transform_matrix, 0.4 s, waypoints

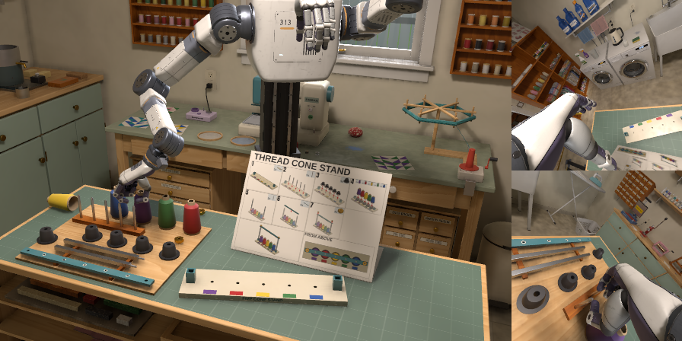R 306 -538 110, 0 -6 -100, 0 -100 6, 9, tips 18 30 106, 18 64 107, 6 44 74, -10 40 66, -21 39 60. L 558 -96 634, 0 0 -100, -100 0 0, 96, tips 15 12 123, 21 -106 124, 4 -106 125, -13 -107 122, -28 -104 102. Base. Camera 1739 -423 840, -90 16 -40, 17 99 2
right matrix: 1.000 0.000 0.005 0.306 0.001 -0.998 -0.065 -0.538 0.005 0.065 -0.998 0.110; gripper: 0.009; thumb: 0.018 0.030 0.106; index: 0.018 0.064 0.107; middle: 0.006 0.044 0.074; ring: -0.010 0.040 0.066; little: -0.021 0.039 0.060
left matrix: 0.001 -1.000 -0.001 0.558 -1.000 -0.001 -0.001 -0.096 0.001 0.001 -1.000 0.634; gripper: 0.096; thumb: 0.015 0.012 0.123; index: 0.021 -0.106 0.124; middle: 0.004 -0.106 0.125; ring: -0.013 -0.107 0.122; little: -0.028 -0.104 0.102
base: 0.000 0.000 0.000

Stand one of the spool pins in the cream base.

right matrix: 1.000 0.014 0.006 0.306 0.014 -0.998 -0.064 -0.538 0.005 0.064 -0.998 0.083; gripper: 0.001; thumb: 0.018 0.035 0.106; index: 0.019 0.058 0.107; ring: -0.010 0.041 0.066
